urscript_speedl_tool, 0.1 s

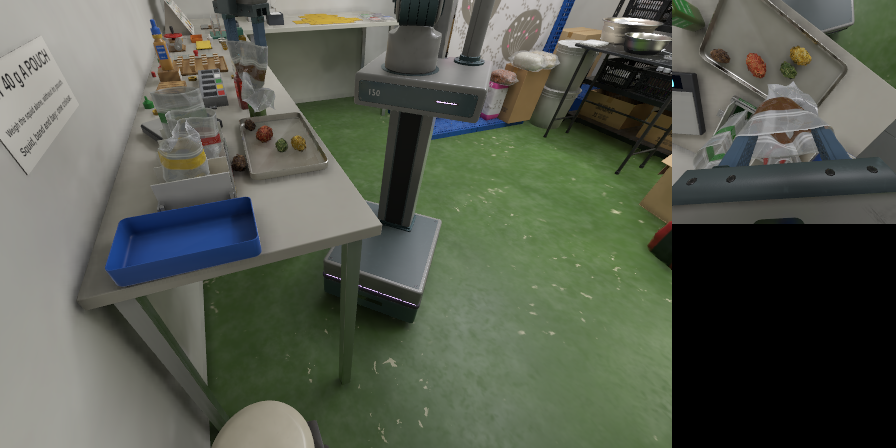R -190 163 747, 0 100 0, 84 0 -54, 66. Base. Camera 1236, 0 66 75, 100 0 0

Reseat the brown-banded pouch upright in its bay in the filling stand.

speedl(in_tool([-0.014, -0.011, -0.002, 0.00, 0.00, -0.72]), a=5)
rq_move(99)
set_base([0.000, 0.000, 0.00])
